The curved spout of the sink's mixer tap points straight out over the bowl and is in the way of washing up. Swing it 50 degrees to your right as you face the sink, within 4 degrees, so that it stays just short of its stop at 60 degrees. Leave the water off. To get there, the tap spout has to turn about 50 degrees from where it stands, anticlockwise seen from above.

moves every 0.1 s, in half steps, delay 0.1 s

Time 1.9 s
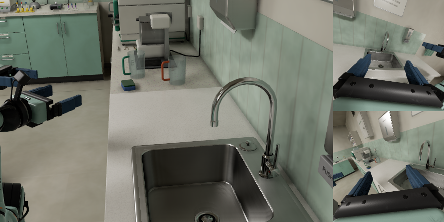C525 R432595480552507585585507448094e415642377 L386605543598507484485492402094e257619536

hold
R514504502
R534512503498502501500
R564520509498504501500
R588530514495506503497
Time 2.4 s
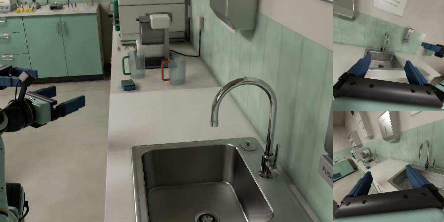C525 R435596480553507585584507447094e416643377 L386605543598507484485492402094e257619536

R604536520495506503500
R613540525495506503500
R618542532495506503500
R617546536495506505495e542500520
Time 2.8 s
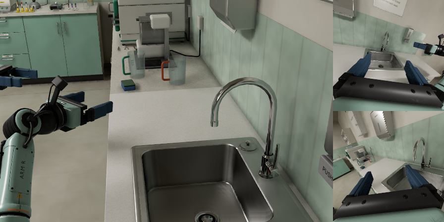C525 R454602484555511583583507444091e420645379 L386605543598507484485492402094e257619536

R615546542495506505500e548492528
R614546546492508506497e548480530
R613546550492510506500e546470536
R612544552490512508497e549460542
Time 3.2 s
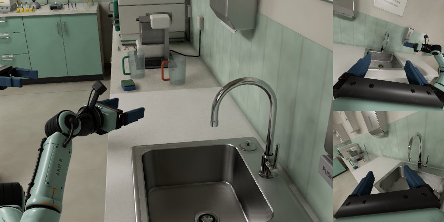C525 R475611492558516580580507441083e428644383 L386605543598507484485492402094e257619536

R611546555489514509500e550454551
R611546557487516511497e550446559
R609542555486520513500e549438570
R609540555483524516500e548428584
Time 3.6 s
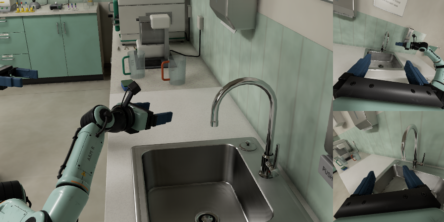C525 R495619502562526574575507434077e437636392 L386605543598507484485492402094e257619536

R609538557480528519500e544422595
R604534553478532519500e539422606
R594526544480534519500e532428608
R586522536481534518497e526440609
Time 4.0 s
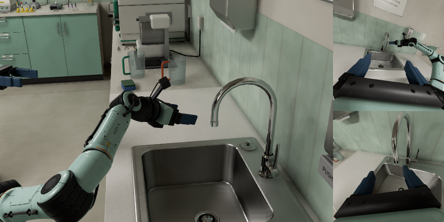C525 R514626512570541559562506422077e446623408 L386605543598507484485492402094e257619536

R579518530483530516500e523454604
R574518526484526514500e525472598
R566516522487522511500e526488588
R561516521490518508500e526504578
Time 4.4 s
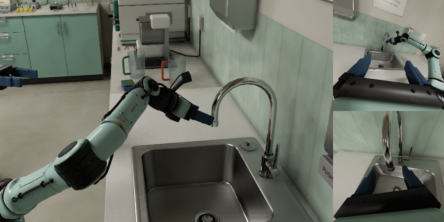C525 R528630517574554541547503412074e451615426 L386605543598507484485492402094e257619536

R553516519494514507500
R545514517496510505500
R536512514497506503500
R528508512
